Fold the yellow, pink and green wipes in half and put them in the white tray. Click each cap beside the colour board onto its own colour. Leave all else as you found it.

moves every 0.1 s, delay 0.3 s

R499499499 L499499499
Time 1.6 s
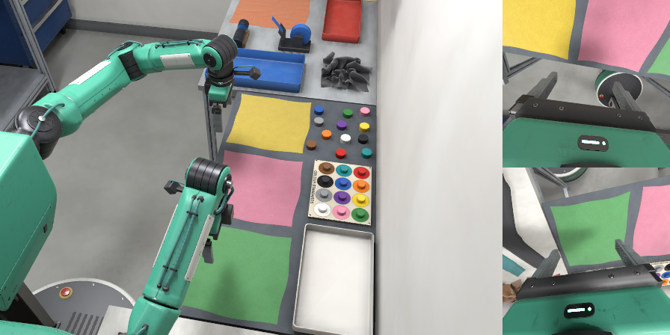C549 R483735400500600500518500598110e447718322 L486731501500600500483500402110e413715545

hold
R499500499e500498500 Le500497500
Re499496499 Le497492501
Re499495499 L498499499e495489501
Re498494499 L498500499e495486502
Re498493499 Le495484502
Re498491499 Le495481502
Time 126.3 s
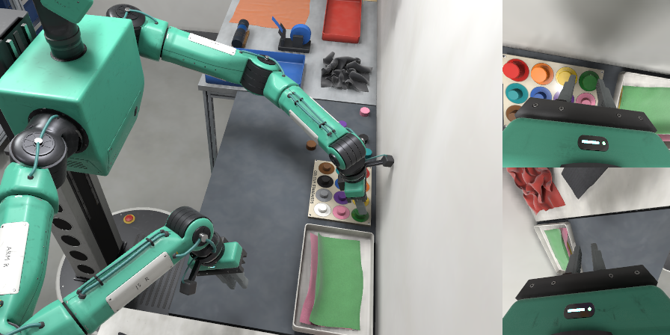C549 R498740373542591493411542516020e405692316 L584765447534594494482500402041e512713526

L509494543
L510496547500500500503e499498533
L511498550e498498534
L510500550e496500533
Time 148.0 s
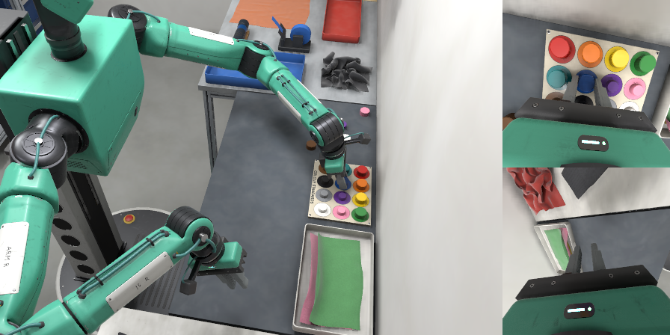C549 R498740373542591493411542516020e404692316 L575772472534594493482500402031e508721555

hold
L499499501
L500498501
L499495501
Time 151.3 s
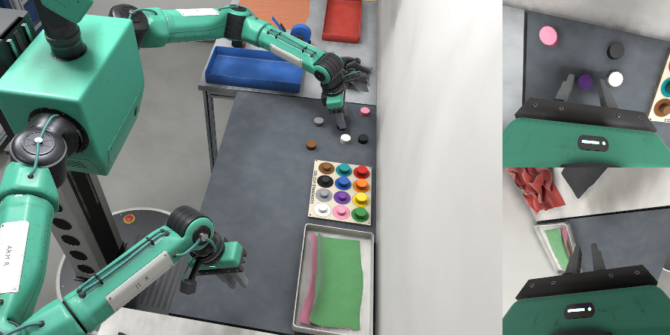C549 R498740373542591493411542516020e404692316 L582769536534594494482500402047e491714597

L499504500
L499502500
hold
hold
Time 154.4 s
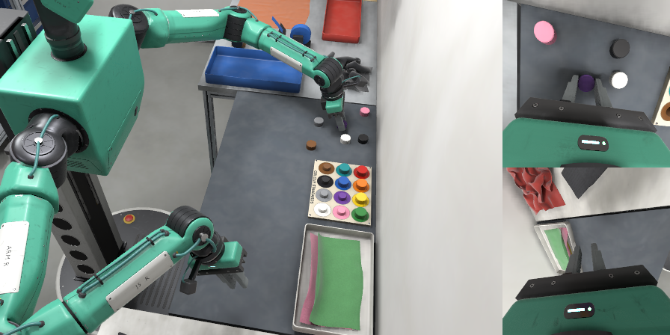C549 R498740373542591493411542516020e404692316 L582773536533594494482500402031e491715597

L498489492
L497488487
L497487483
L497488477
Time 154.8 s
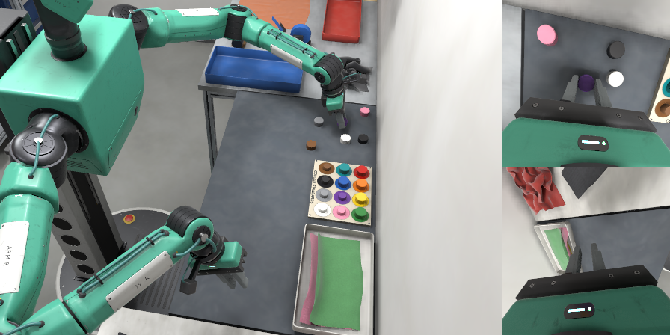C549 R498740373542591493411542516020e404692316 L582769535533594494482500402031e492714597

L496489471
L495490464
L494490460e516499476
L493492454e517499472
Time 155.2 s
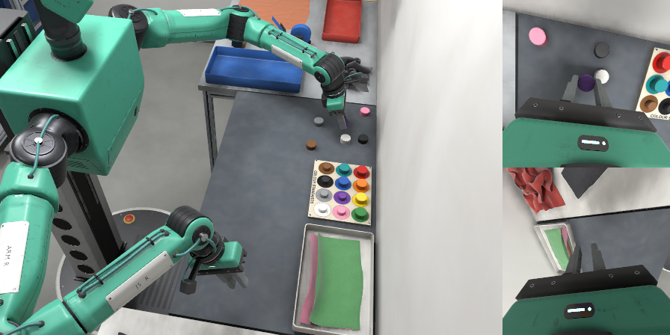C549 R498740373542591493411542516020e404692316 L581765528533594494482500402031e494713594

L493493450
L493496448
L493497447500500499500
L493499448
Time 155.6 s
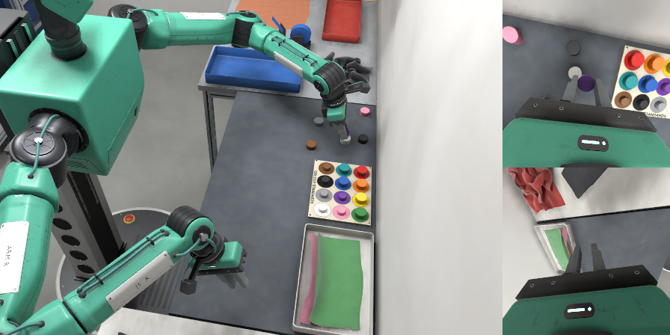C549 R498740373542591493411542516020e404692316 L579761511533594494482500402031e500713585

L493501450e513502461
L493503453
L494503457
L494505463
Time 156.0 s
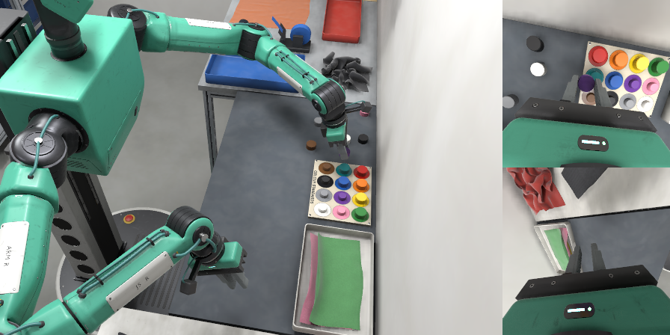C549 R498740373542591493411542516020e404692316 L576761489534594494482500402031e506715569

L495506468
L496507475
L497507481
L497508487
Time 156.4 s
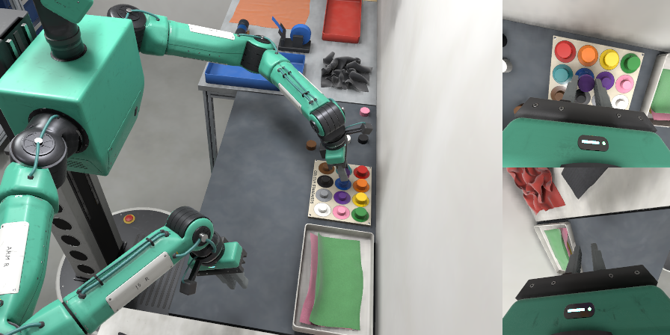C549 R498740373542591493411542516020e404692316 L574762470534594494482500402031e510716554

L498507491
L499506495
L499505498
hold
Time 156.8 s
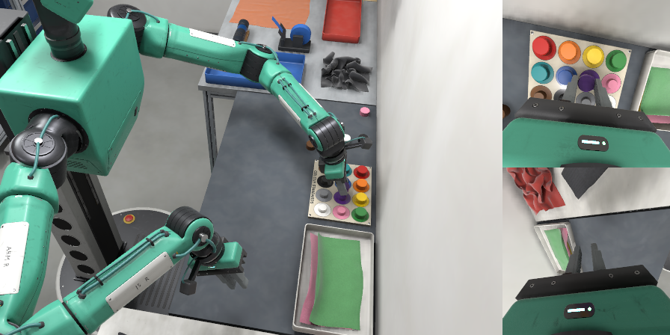C549 R498740373542591493411542516020e404692316 L573766461534594494482500402031e510718546

hold
hold
hold
hold
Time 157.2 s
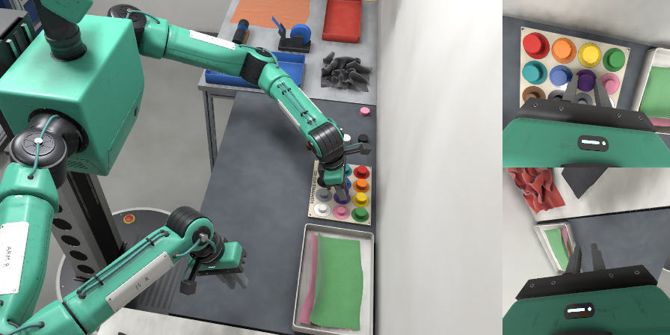C549 R498740373542591493411542516020e404692316 L572769459534594494482500402031e510720544

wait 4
L500500501
hold
L500501501
L500502501
L499503501
L499503501
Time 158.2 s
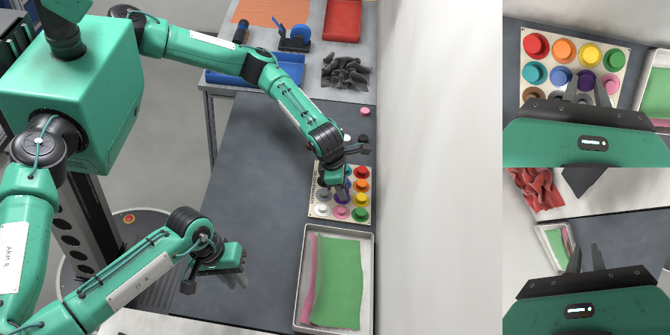C549 R498740373542591493411542516020e404692316 L573769459534594494482500402031e510720544

L499504501e501499498
L499504501
L499504501
L499504501
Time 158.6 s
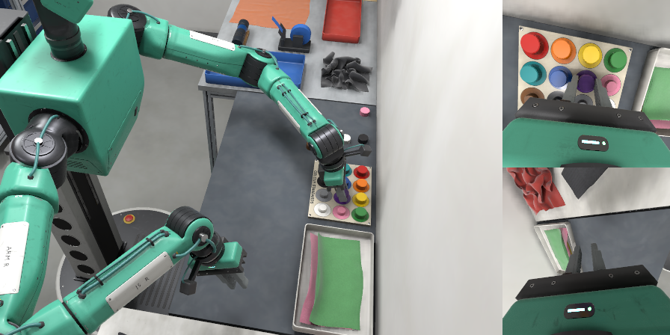C549 R498740373542591493411542516020e404692316 L573770459534594494482500402031e509720544

L500504501
L500506501
hold
L499507501
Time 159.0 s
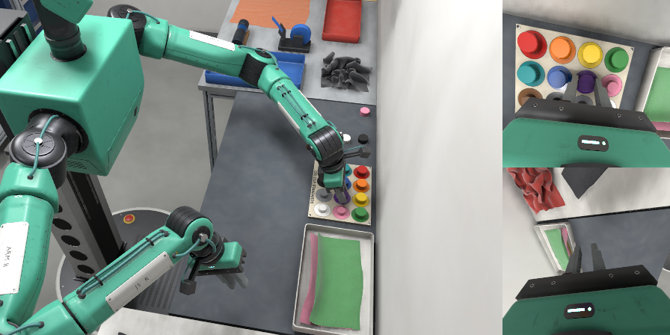C549 R498740373542591493411542516020e404692316 L573772459534594494482500402031e510720544

hold
hold
hold
hold
hold
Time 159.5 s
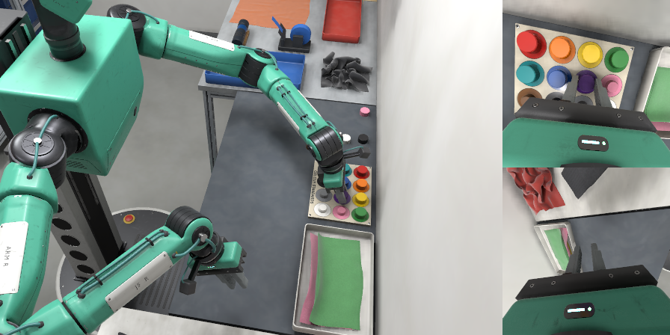C549 R498740373542591493411542516020e405692316 L573772459534594494482500402031e509720544

L500503502
L500501502
L500499502
L500498501
L500497501
L500496501
hold
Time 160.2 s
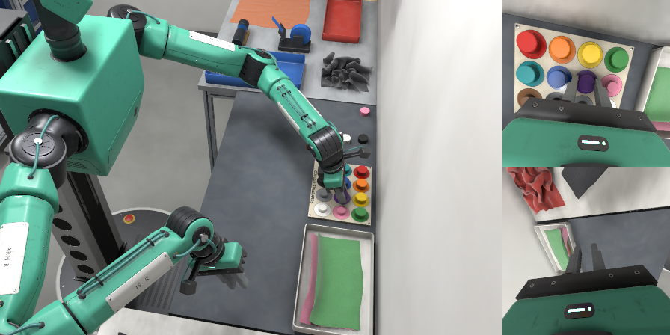C549 R498740373542591493411542516020e405692316 L573772459534594493482500402031e509720544

hold
hold
L500496501500500500510
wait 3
L499499501
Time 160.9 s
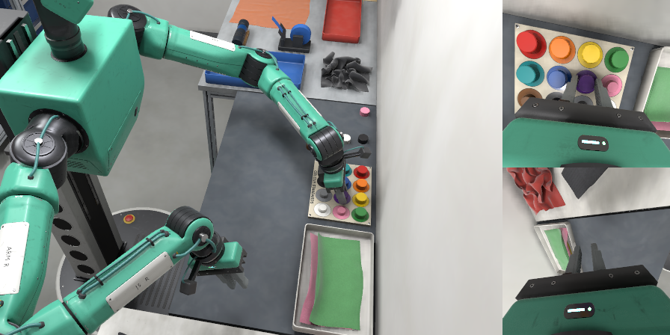C549 R498740373542591493411542516020e404692316 L573772459534594494482500402042e510720544

L499498501
L499495501
L499491501
L499490502
L499492502
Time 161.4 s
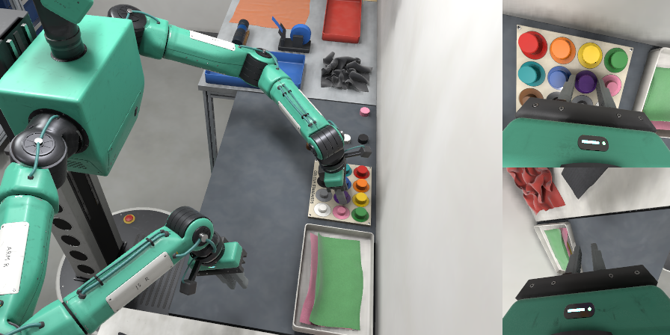C549 R498740373542591493411542516020e404692316 L573771459533594494482500402041e510720544

L500493503
L501493505
L501492508
L502492510
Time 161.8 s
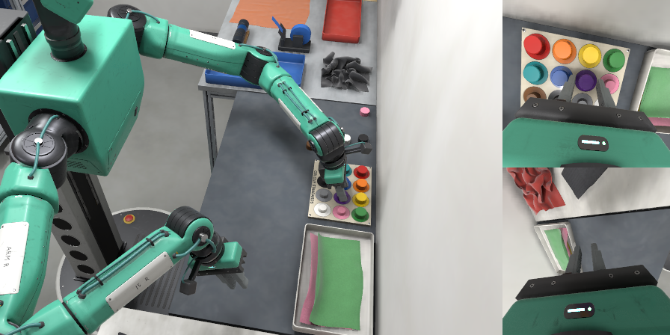C549 R498740373542591493411542516020e404692316 L573768460533594494482500402041e510719545

L503491514
L505492517
L506492522
L508492527e499493519
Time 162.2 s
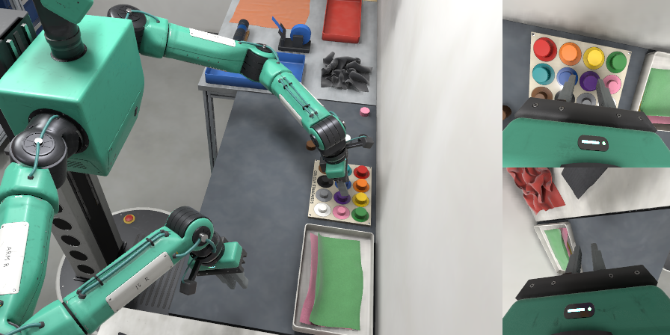C549 R498740373542591493411542516020e404692316 L574765463533594494482500402041e510718547

L509493530
L510493535
L511494539
L513494543
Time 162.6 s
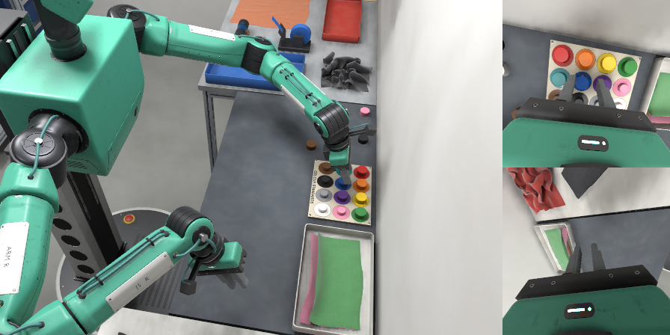C549 R498740373542591493411542516020e404692316 L577762472534594494482500402041e510716553

L514496546500500500503
L515497548e493494527
L515498550
L516499551
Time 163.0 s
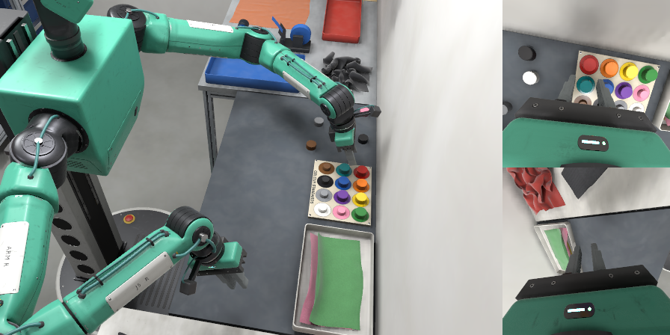C549 R498740373542591493411542516020e404692316 L582759488534594494482500402042e508714564

L516500551
L516501550
L515502548
L514503547e493496515
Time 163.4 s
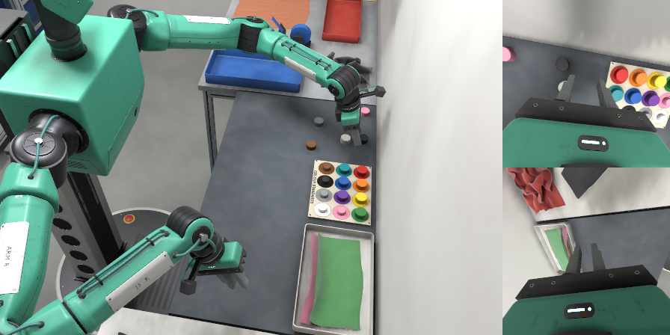C549 R498740373542591493411542516020e404692316 L590759512534594494482500402044e504712578

L513504544e495495512
L512505540
L511506536
L510506532
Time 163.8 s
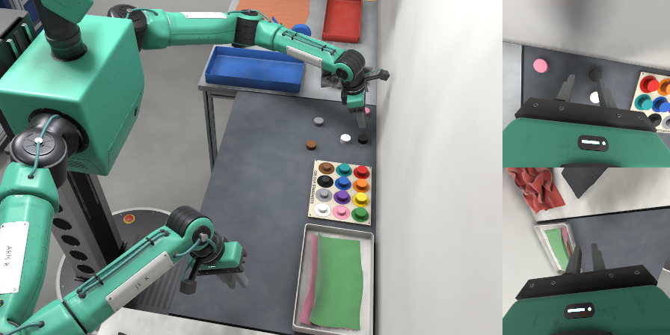C549 R498740373542591493411542516020e404692316 L597761532534594494482500402044e500710586

L508506528
L506507523
L505507518
L504508514
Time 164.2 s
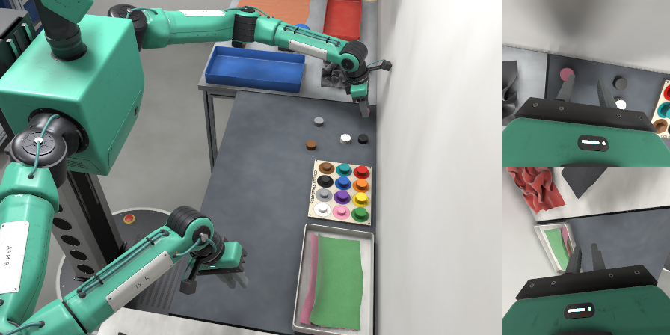C549 R498740373542591493411542516020e404692316 L601763544533594494482500402044e499711588

L503508511
L502507508
L501506504
L500505502
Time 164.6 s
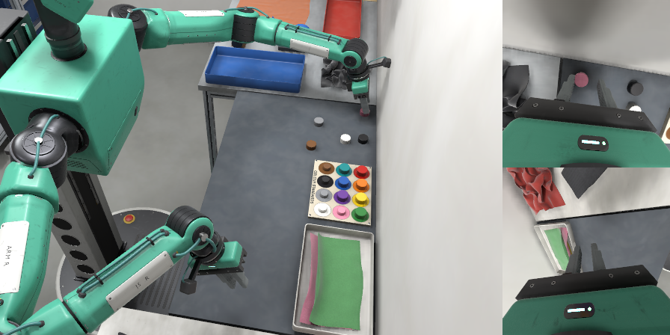C549 R498740373542591493411542516020e404692316 L603767551533594494482500402044e498711589

L499506501
L499508501
L499509500
L499507500
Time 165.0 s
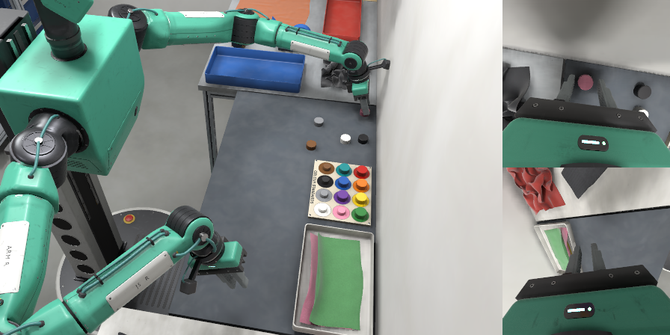C549 R498740373542591493411542516020e404692316 L604770553534594494482500402044e498713588

L499504501
L499502501
hold
hold
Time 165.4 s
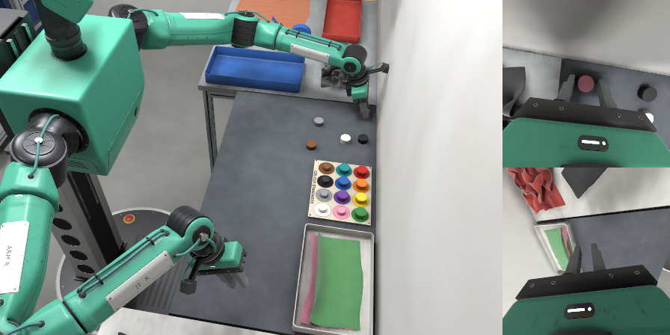C549 R498740373542591493411542516020e404692316 L604774553534594494482500402044e498714587

L499499500500500500493
hold
L499499500500500500493
hold
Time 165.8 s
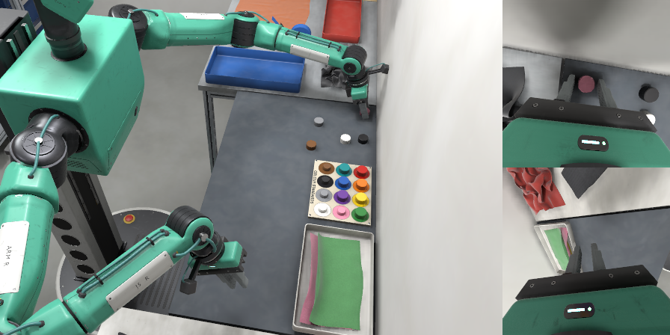C549 R498740373542591493411542516020e404692316 L604774553534594494482500402037e498715587

L499499500500500500493
hold
hold
hold
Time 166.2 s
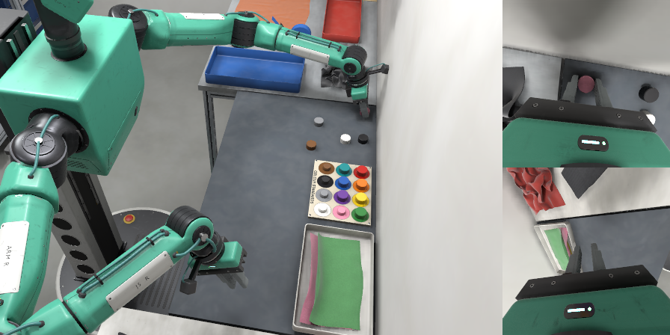C549 R498740373542591493411542516020e404692316 L604774553533594494482500402032e498715587

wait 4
L498499500
hold
hold
hold
L499497500
L499495500
L499493500
L499492501
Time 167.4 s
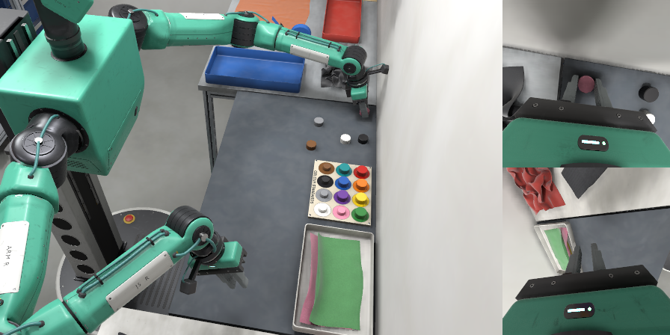C549 R498740373542591493411542516020e404692316 L604774553533594494482500402032e498715587

L499492500
L499492499
L498492497e502495499
L498492496e501494500
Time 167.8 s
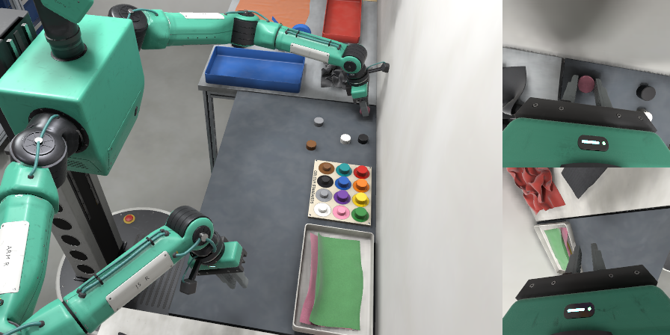C549 R498740373542591493411542516020e404692316 L604772553533594494482500402032e498714588

L497491494
L496491491
L495491488
L494491484
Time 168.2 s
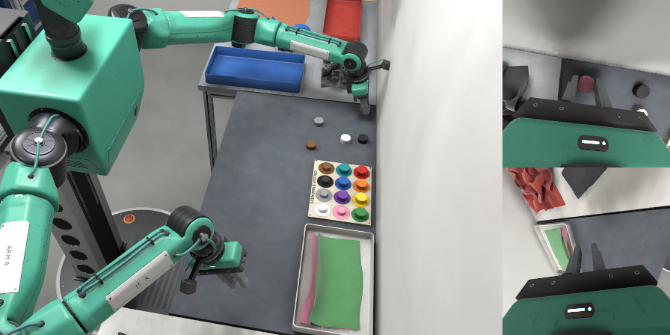C549 R498740373542591493411542516020e404692316 L603769552534594494482500402032e498712588

L493490480
L492490476
L490491472
L489492469
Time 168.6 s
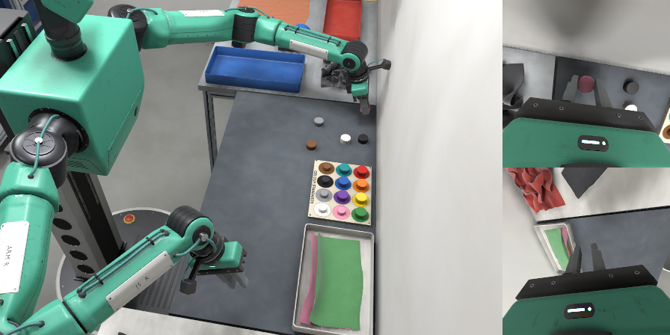C549 R498740373542591493411542516020e404692316 L602766547533594494482500402032e499711588

L488492465
L487492461
L485493457e509499484
L485495456
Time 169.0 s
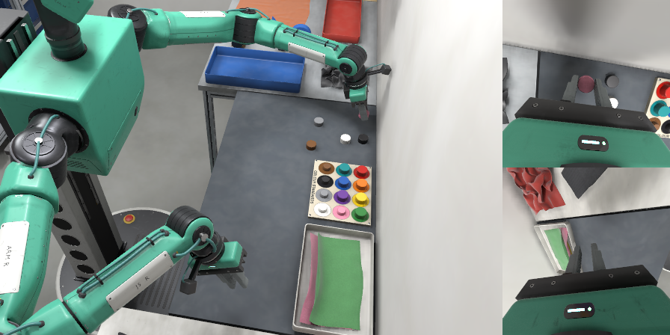C549 R498740373542591493411542516020e404692316 L598763536534594494482500402032e500711586

L484496452
L483497450
L483497450
L483498450
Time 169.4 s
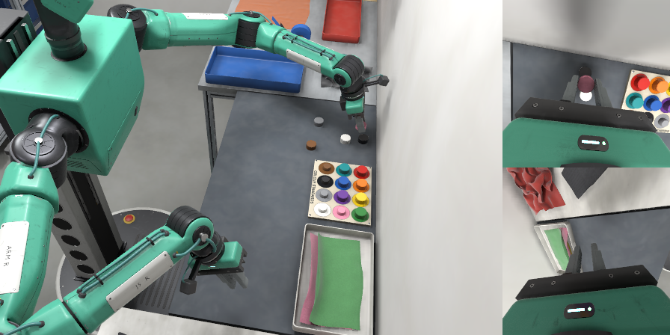C549 R498740373542591493411542516020e404692316 L593760518534594494482500402032e503711580

L484499450e510502469
L484500450e510501467
L484500453e509501467
L484501454
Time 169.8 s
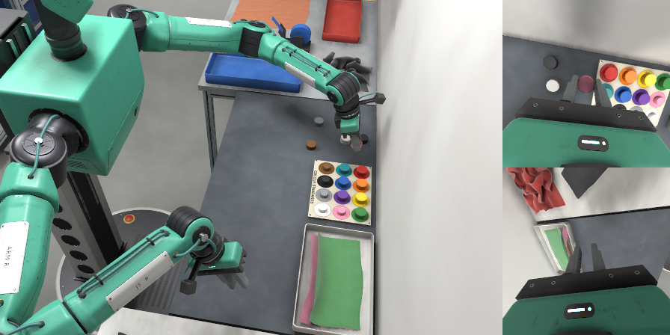C549 R498740373542591493411542516020e404692316 L585759494533594494482500402032e508713566

L486502457
L487503460
L488504464500500499500
L488504467
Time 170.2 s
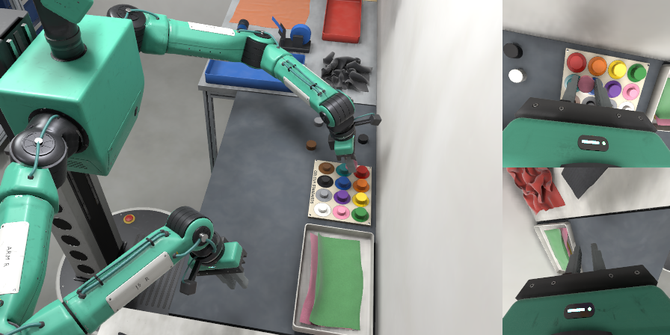C549 R498740373542591493411542516020e404692316 L579760473533594494482500402032e511714553

L490505471
L491506476e501500478
L493506480
L494505483
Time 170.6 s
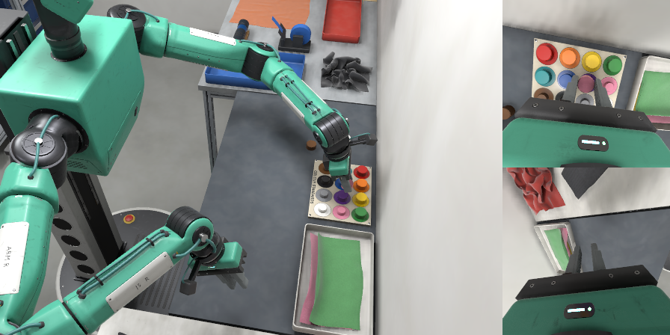C549 R498740373542591493411542516020e404692316 L574762460534594494482500402032e511716544

L495505487
L495505490
L497505494
L498505496
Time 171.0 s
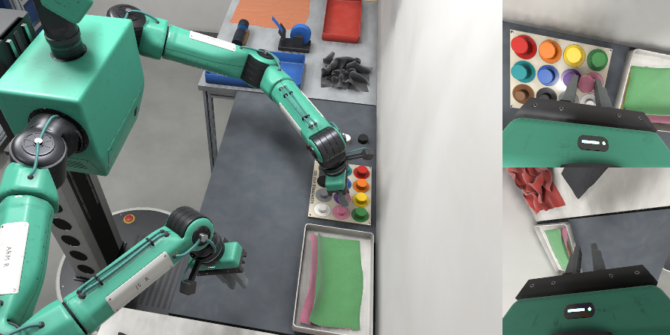C549 R498740373542591493411542516020e404692316 L572765450534594494482500402032e511716536

L499504498
L499504499
hold
hold
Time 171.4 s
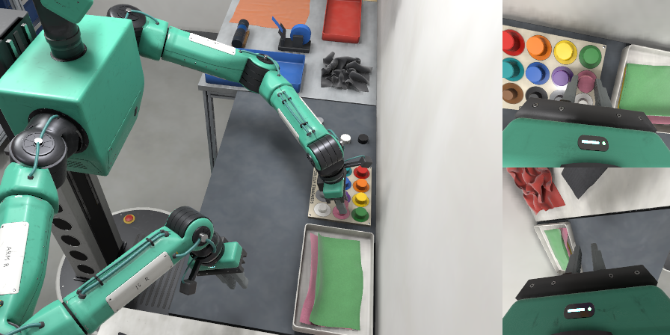C549 R498740373542591493411542516020e405692316 L570767447534594494482500402032e511718533

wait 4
L499499502
hold
L499499502
hold
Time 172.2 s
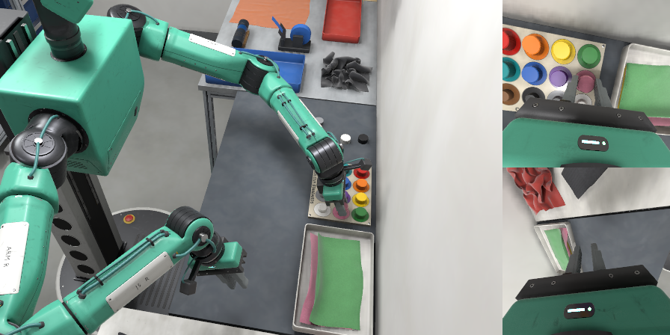C549 R498740373542591493411542516020e405692316 L570769446534594494482500402032e510718532

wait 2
L500500501
hold
L500501501
L499502501
L499503501
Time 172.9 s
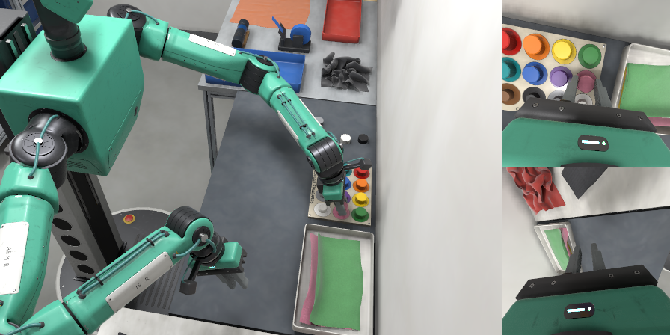C549 R498740373542591493411542516020e404692316 L570769446534594494482500402032e510718533

L499503501
L499504501
L499504501
L500504501
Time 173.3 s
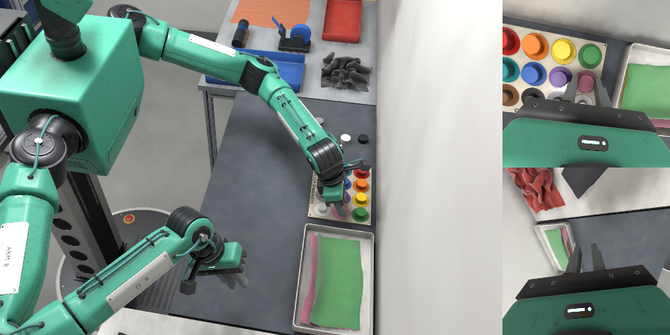C549 R498740373542591493411542516020e404692316 L571770446534594494482500402032e510719532

L500504501
L499504501
L499506501
hold
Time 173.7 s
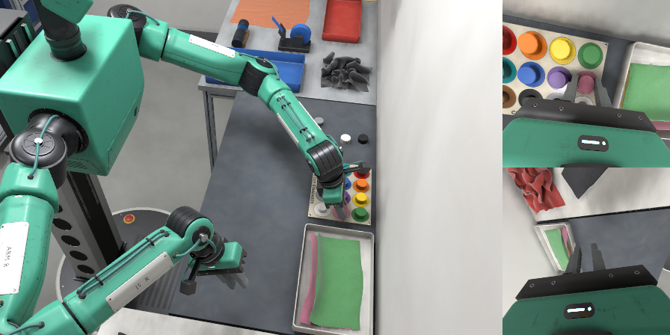C549 R498740373542591493411542516020e404692316 L571772446534594494482500402032e510720532

L499506501
hold
hold
hold
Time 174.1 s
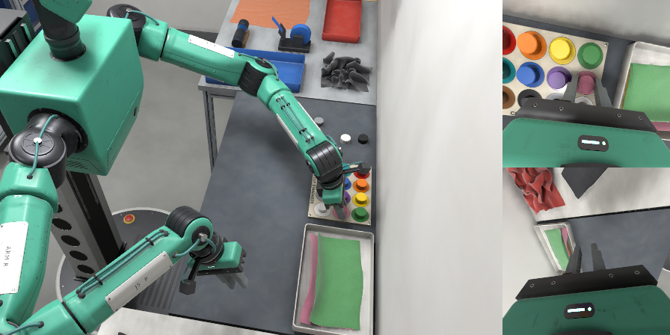C549 R498740373542591493411542516020e405692316 L571772446534594494482500402031e510720532

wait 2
L499503502
L499501502
L499499502
L499498501
L499497501
hold
L499496501
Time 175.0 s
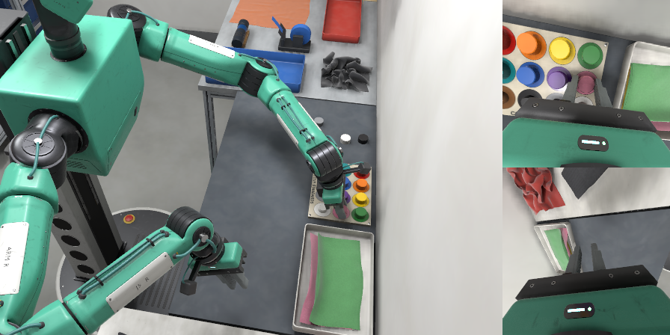C549 R498740373542591493411542516020e405692316 L571772446534594494482501402031e510720532

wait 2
L499496501499500500510
hold
L499498502
hold
